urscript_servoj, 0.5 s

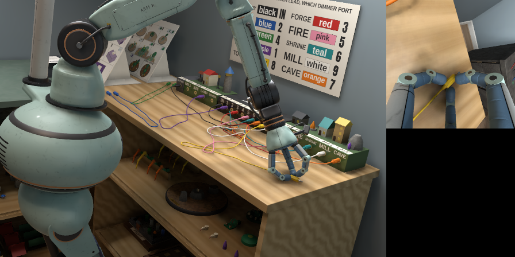R joints 29 48 101 90 -21 10, 470 -386 8, 16 -55 -82, -71 -64 29, 19, tips 0 -17 132, 15 9 133, -16 9 132. Torso joints 311. Base. Camera -437 -1158 539, 54 77 -34, 84 -54 11
servoj([0.5072, 0.8393, 1.7709, 1.5721, -0.3738, 0.1699])
rq_move(221)
set_thumb([0.000, -0.017, 0.132])
set_index([0.015, 0.009, 0.133])
set_middle([-0.016, 0.009, 0.132])
set_torso([0.311])
set_base([0.000, 0.000, 0.0000])

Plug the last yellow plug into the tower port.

servoj([0.5047, 0.8474, 1.7660, 1.5711, -0.3845, 0.1689])
rq_move(255)
set_thumb([0.000, -0.015, 0.131])
set_index([0.010, 0.006, 0.132])
set_middle([-0.012, 0.007, 0.132])
set_base([0.000, 0.000, -0.0001])
